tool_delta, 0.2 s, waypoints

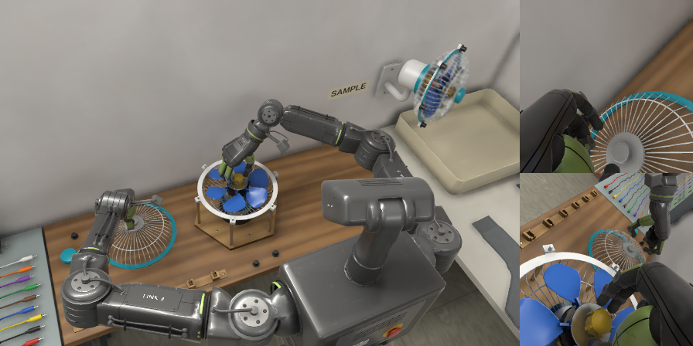R -4 1042 884, 0 100 0, -87 0 -49, 36, tips 15 21 124, 24 73 125, 6 72 125, -10 40 66, -21 40 59. L -308 1130 791, 0 100 0, 20 0 -98, 25, tips 16 -19 107, 16 -75 108, 6 -43 74, -10 -40 66, -21 -39 59. Base. Camera 1222, 4 76 65, 100 -6 0

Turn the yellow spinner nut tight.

R499500500500500500494t500503500i500496500m500496500r500500500l500500500 L499500500500500500501t500500500i500500501m500500500r500500501l500500501 B500500500
